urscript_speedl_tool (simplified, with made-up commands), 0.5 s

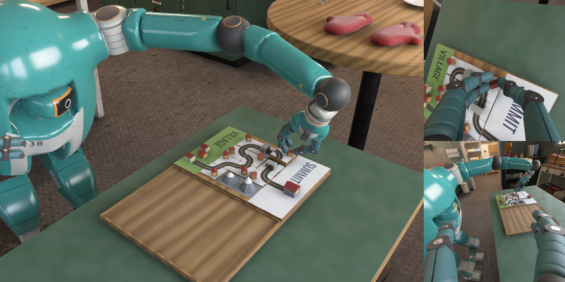R -370 404 639, 65 34 68, 71 5 -71, 126, tips 0 -75 146, 12 74 147, -12 74 147. L 208 628 912, -19 88 44, 89 34 -30, 8, tips 0 13 145, 12 -10 145, -12 -14 146. Base. Camera 679, 0 55 83, 100 -1 0

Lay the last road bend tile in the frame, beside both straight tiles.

right: speedl(in_tool([0.000, 0.000, 0.000, 0.00, 0.00, 0.00]), a=5)
right: rq_move(0)
right: set_thumb([0.000, 0.000, 0.000])
right: set_index([0.000, 0.000, 0.000])
right: set_middle([0.000, 0.000, 0.000])
left: speedl(in_tool([-0.009, -0.002, 0.014, -0.20, 0.09, -0.11]), a=5)
left: rq_move(255)
left: set_thumb([0.000, 0.000, 0.000])
left: set_index([0.000, 0.000, 0.000])
left: set_middle([0.000, 0.000, 0.000])
set_base([0.000, 0.000, 0.000])
